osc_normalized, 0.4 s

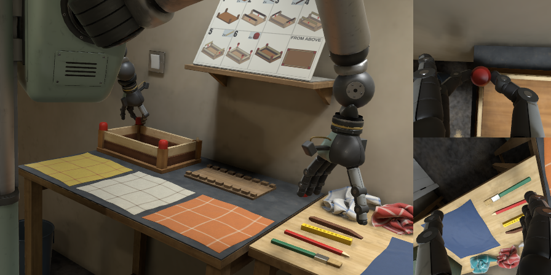R 508 -380 168, 0 0 -100, 0 100 0, 126, tips 0 -75 145, 23 74 147, 0 74 147, -23 74 147. L 471 679 107, 40 27 -88, 40 -91 -10, 24, tips 0 20 144, 23 -83 144, 0 -22 146, -23 -79 145. Base. Camera -138 -969 480, 48 85 -24, 88 -47 9

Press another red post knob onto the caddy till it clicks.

[0.000, 0.000, 0.000, 0.000, 0.000, 0.000, -1.00, 0.000, 0.000, 0.000, 0.000, 0.000, 0.000, 0.000, 0.000, 0.000, 0.000, 0.000, 0.000, -0.004, -0.004, -0.016, 0.000, 0.000, 0.000, 0.85, 0.000, 0.000, 0.000, 0.000, 0.000, 0.000, 0.000, 0.000, 0.000, 0.000, 0.000, 0.000, 0.000, 0.000, 0.000]
